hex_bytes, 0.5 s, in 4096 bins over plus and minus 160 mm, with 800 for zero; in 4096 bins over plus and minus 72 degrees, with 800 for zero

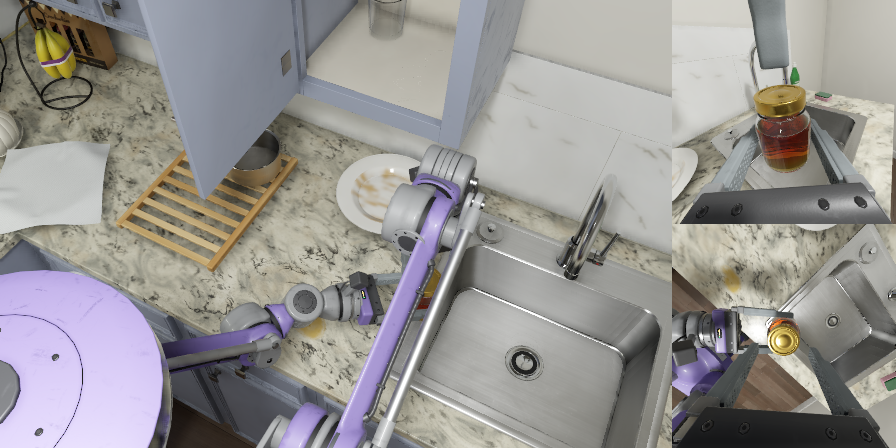R 142 879 572, 0 100 0, 97 0 23, 74. L 145 979 573, 95 21 21, 22 0 -98, 67. Camera 2120, -2 80 60, 100 2 0

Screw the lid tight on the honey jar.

6539037F980180088D14A9535027AC8618087F3495
